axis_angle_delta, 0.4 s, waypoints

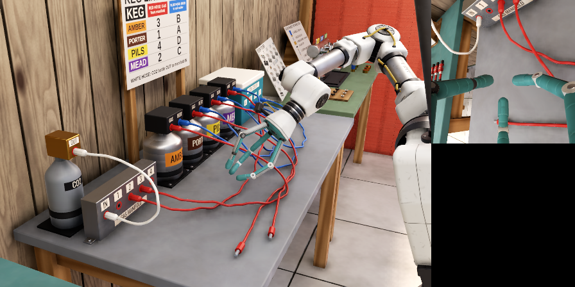R 529 36 146, 43 65 -62, -34 -52 -78, 30, tips 0 -22 199, 18 11 200, -19 11 200. Base. Camera 35 956 643, 48 -80 -37, -86 -52 0

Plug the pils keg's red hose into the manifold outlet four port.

position: -9.3 -6.3 -3.2; rotation: -0.24 0.08 0.97 31.9; gripper: 3.0; thumb: 0.0 0.0 0.0; index: 0.1 0.1 0.0; middle: 0.0 0.0 0.0
base: 0.0 0.0 0.0
